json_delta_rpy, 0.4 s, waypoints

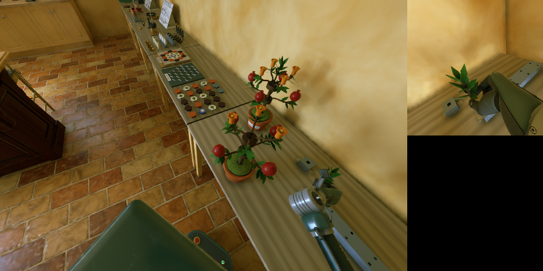R 567 -239 991, 78 13 -61, 16 -99 0, 0, tips 15 38 124, 17 56 125, 7 45 62, -10 43 56, -22 42 51. Base. Camera 114 38 1594, 50 34 -79, 56 -83 0

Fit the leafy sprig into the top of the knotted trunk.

{"arm": {"position": {"x": -10.7, "y": 93.6, "z": 140.4}, "rotation": {"roll": -0.5, "pitch": -0.6, "yaw": 12.7}, "thumb": {"thumb_x": 1.7, "thumb_y": 10.6, "thumb_z": -3.4}, "index": {"index_x": 1.6, "index_y": -9.9, "index_z": -4.0}, "middle": {"middle_x": 0.0, "middle_y": 0.0, "middle_z": -0.2}, "ring": {"ring_x": -0.3, "ring_y": -0.1, "ring_z": 0.1}, "little": {"little_x": 0.5, "little_y": 0.0, "little_z": 0.0}}, "base": {"forward": 0.2, "left": 0.0, "turn_left": 0.0}}
